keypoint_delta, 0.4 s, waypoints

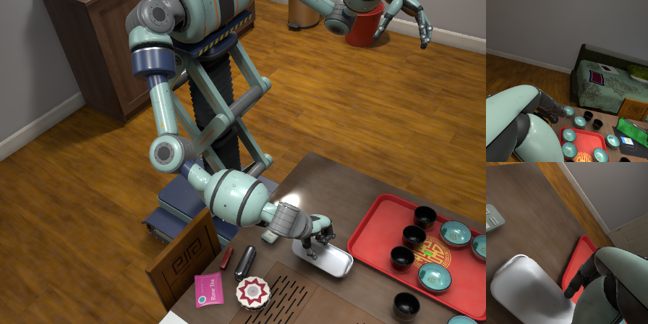R 125 987 652, 23 95 -22, 60 4 80, 25, tips 15 19 124, 15 75 126, 6 44 74, -10 40 66. L 357 599 1010, -28 67 -68, -94 -5 34, 96, tips 15 12 123, 21 -106 124, 4 -106 125, -13 -107 122. Camera 1090, -5 71 71, 100 8 0

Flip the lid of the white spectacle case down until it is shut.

R524510531481491478475502470t500501500i501498500m500500499r500500500 L500500499
